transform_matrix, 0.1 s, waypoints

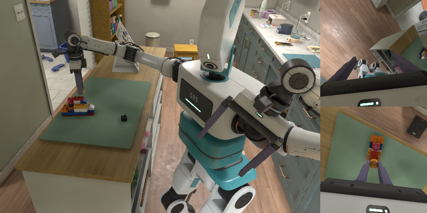R 461 -514 148, -1 1 -100, -29 -96 -1, 29. L 250 285 322, 35 -25 -90, 40 -83 39, 128. Base. Camera 637 645 770, -40 -74 -53, -89 45 4
right matrix: 0.956 -0.292 -0.014 0.461 -0.292 -0.956 0.012 -0.514 -0.017 -0.007 -1.000 0.148; gripper: 0.029
left matrix: 0.846 0.402 0.350 0.250 0.499 -0.829 -0.254 0.285 0.188 0.389 -0.902 0.322; gripper: 0.128
base: 0.000 0.000 0.000

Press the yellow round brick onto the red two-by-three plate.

right matrix: 0.940 -0.342 -0.005 0.468 -0.342 -0.940 0.004 -0.514 -0.006 -0.002 -1.000 0.134; gripper: 0.020
left matrix: 0.854 0.390 0.345 0.250 0.485 -0.837 -0.254 0.284 0.189 0.384 -0.904 0.322
base: -0.001 0.000 0.000
